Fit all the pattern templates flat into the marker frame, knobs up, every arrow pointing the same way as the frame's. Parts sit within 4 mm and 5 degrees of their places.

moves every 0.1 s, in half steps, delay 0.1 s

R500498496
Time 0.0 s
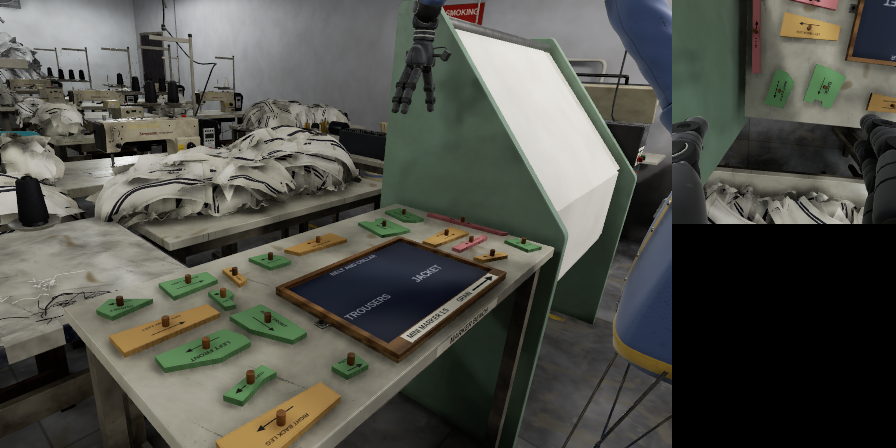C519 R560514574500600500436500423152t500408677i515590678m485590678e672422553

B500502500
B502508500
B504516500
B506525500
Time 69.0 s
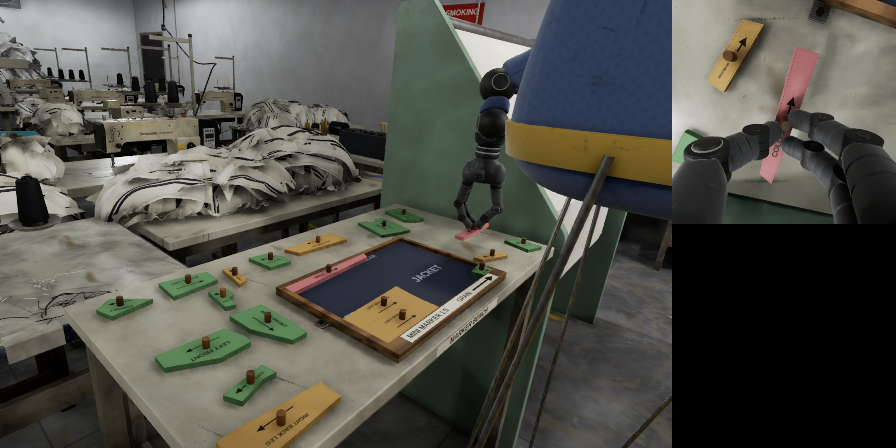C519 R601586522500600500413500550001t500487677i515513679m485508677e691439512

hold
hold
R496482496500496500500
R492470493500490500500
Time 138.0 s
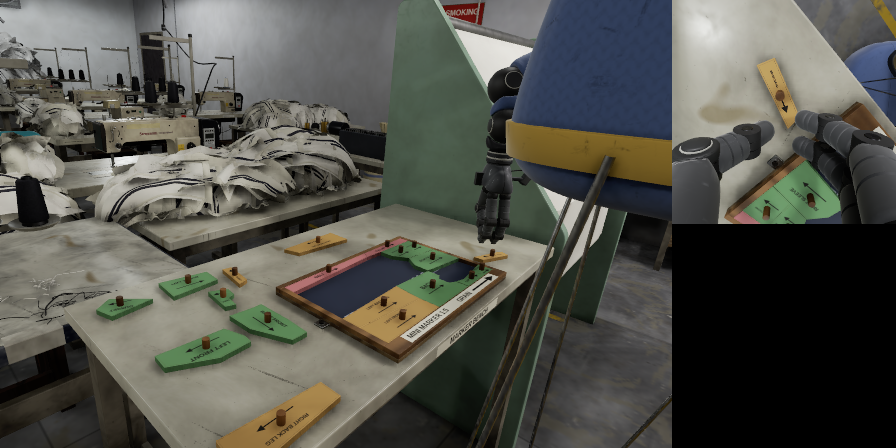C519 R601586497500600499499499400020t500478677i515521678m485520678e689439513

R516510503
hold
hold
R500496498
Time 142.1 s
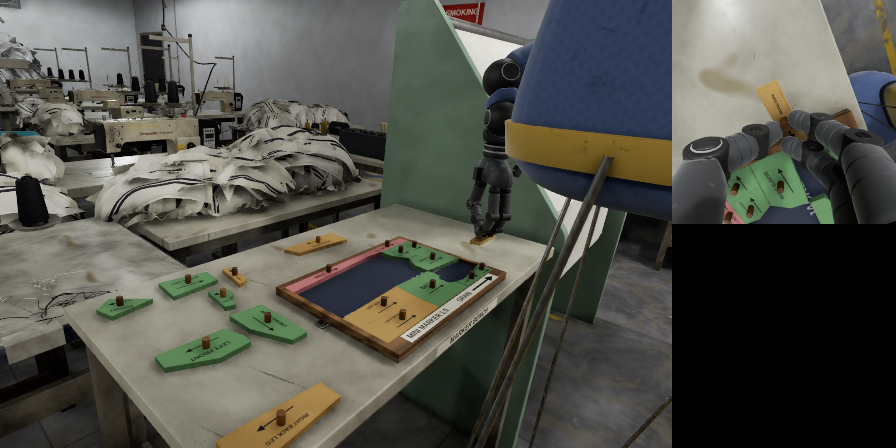C519 R594581493500600500533500405001t500487676i515513679m485508677e687440515

R460498475500462500500
R460498475500462500500
R458496475500462500500
R458496475500462500500
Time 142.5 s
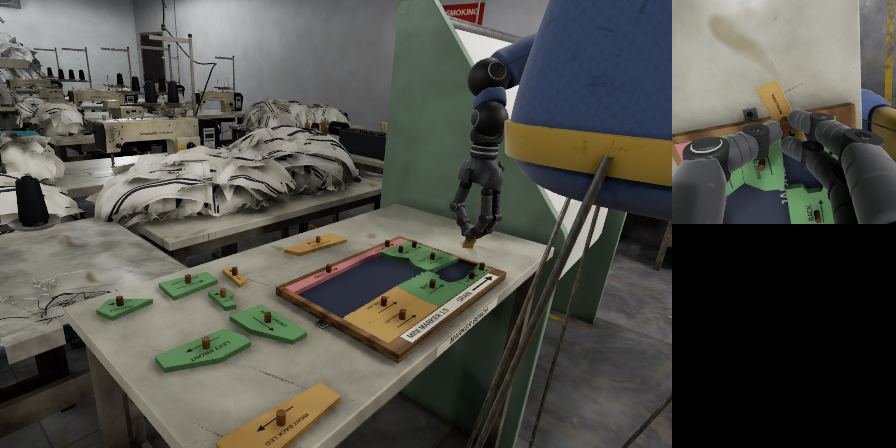C519 R586581488500600500558500419001t500487676i515513679m485508677e676442521

R460498475500464500500
R460498475500464500500
R460496475500462500500e449504518
R460496475500462500500e445500518
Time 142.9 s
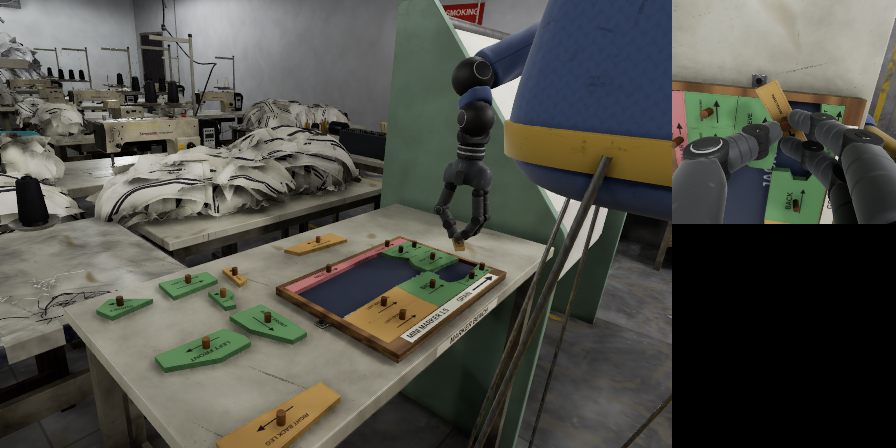C519 R577581483500600500578500438001t500487676i515513679m485508677e664445525

R460496475502462500500e449506516
R458498475502462502500e451512511
R460498475500462500500e451508513
R460496475500464500500e449504512
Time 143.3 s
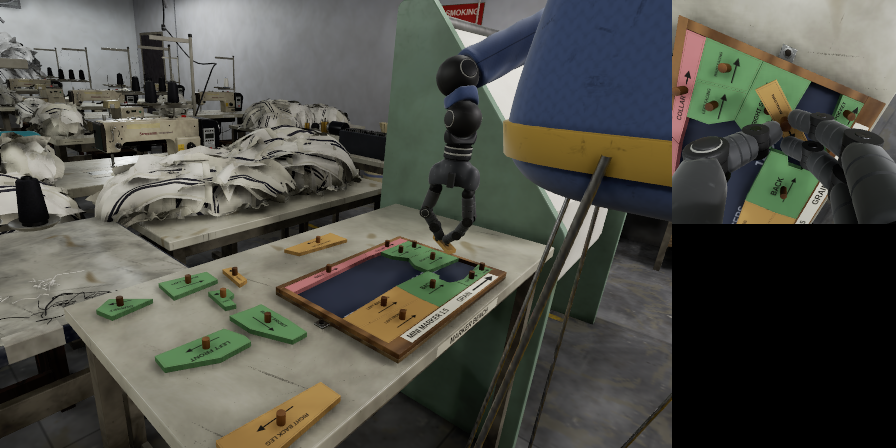C519 R568581479500600500593500463001t500487676i515513679m485508677e651446530

R460496475500464500500
R460496475500462500500
R460498475500462500500
R460498475500462500500
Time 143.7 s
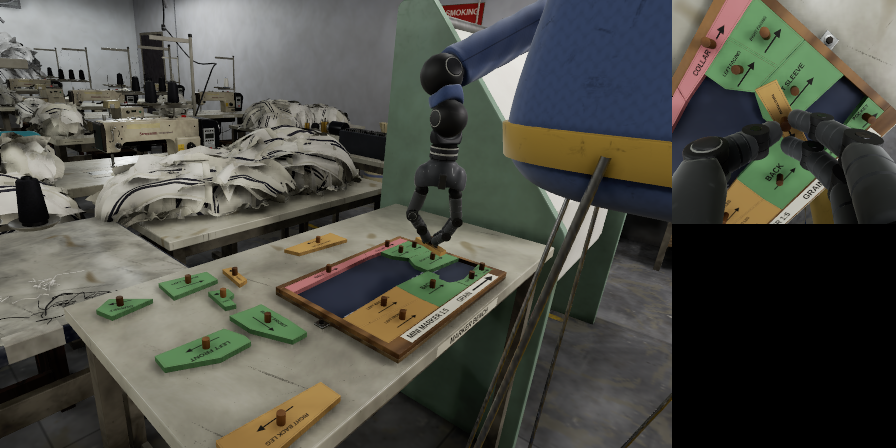C519 R559580474500600500600500490001t500487676i515513679m485508677e638447532

R460498475500462500500
R460496475500462500500
R458496475500464500500e448500504
R458496475500464502500e446498500
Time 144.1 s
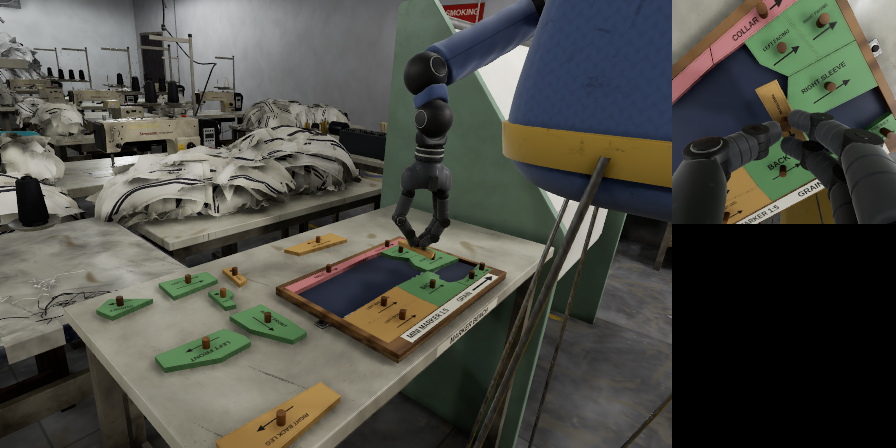C519 R550581469500600500598500519001t500487676i515513679m485508677e625449534

R458498475500462502500
R462498475500462500500
R460496475500462500500
R460498475500462500500
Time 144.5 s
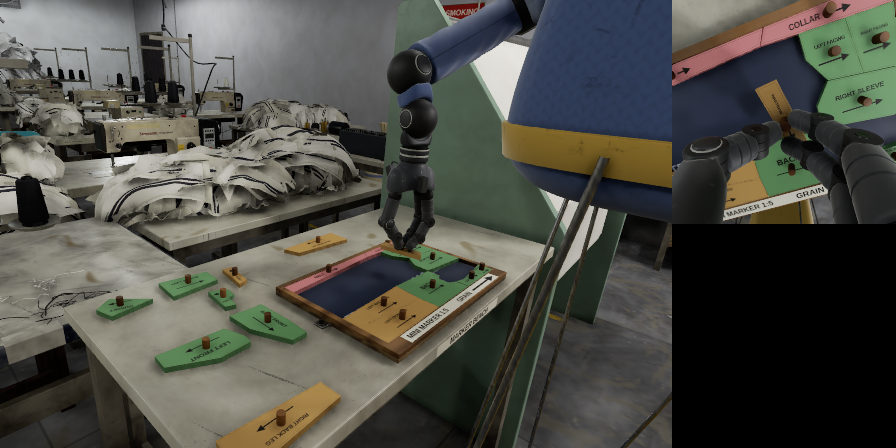C519 R541581465500600500589500545001t500487676i515513679m485508677e611449534

R460498475500462500500
R460496475500464500500
R458496475500464500500
R460496475502462500500e448496494
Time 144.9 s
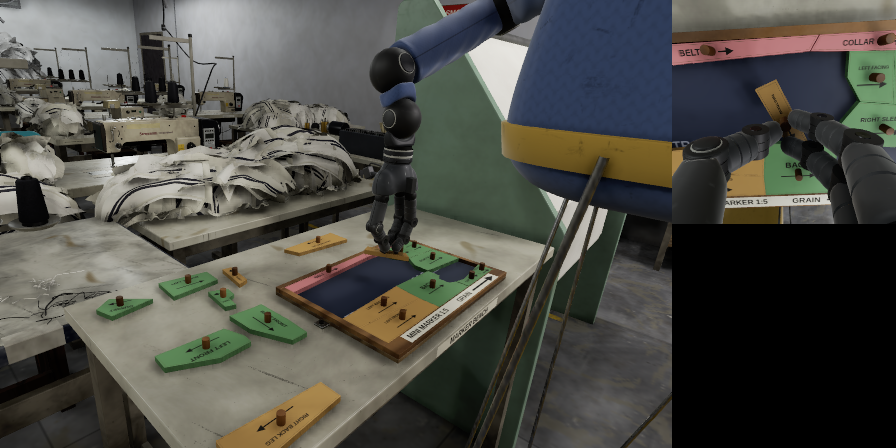C519 R532581460500600500573500568001t500487676i515513679m485508677e599450533

R460498475502462500500e446496492
R460498475500462500500e453500491
R460498475500462500500e455500491
R460496475500462502500
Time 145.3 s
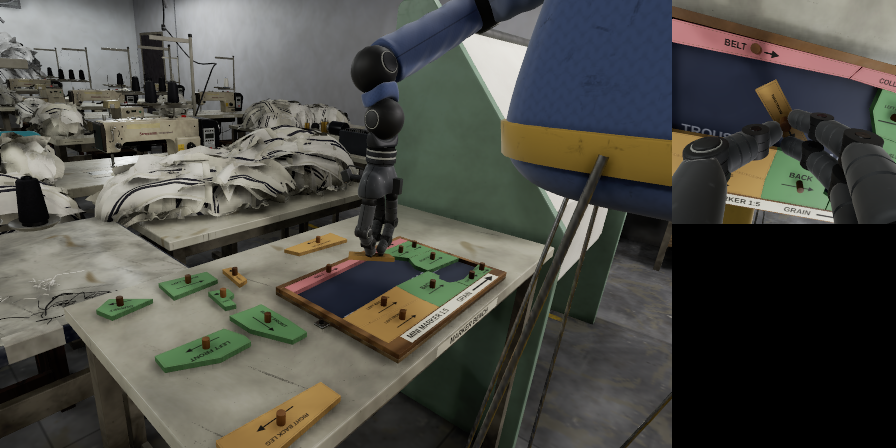C519 R523581455500600500551500586001t500487676i515513679m485508677e586450531

R460496475500462502500
R460496475500464500500
R460498475500464500500
R460498475500462500500
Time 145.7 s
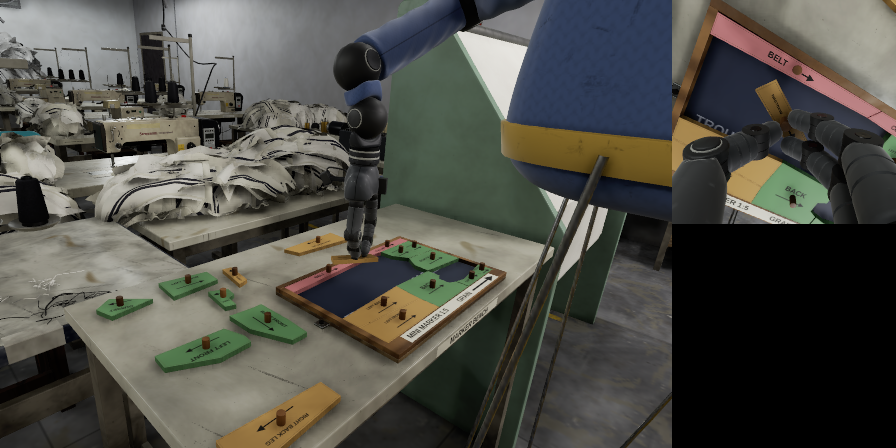C519 R514580450500600500524500597001t500487676i515513679m485508677e575450528

R460498475500462500500
R460498475500462500500e455492485
R460498475500462500500
R460496475500464502500
